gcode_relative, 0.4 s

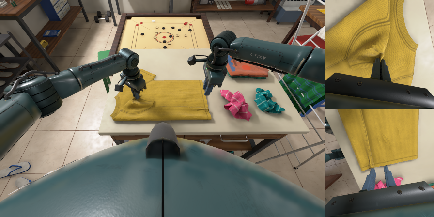R 525 -184 884, 0 0 -100, 100 1 0, 24. L 559 126 803, -1 1 -100, 66 75 0, 3. Base. Head 0 55. Camera 101 0 1354, 57 0 -82, 0 -100 0

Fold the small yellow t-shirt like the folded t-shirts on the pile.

T2 G91 G1 X4.0 Y-0.1 Z1.0 A0.0 B0.0 C-0.5 S0.0
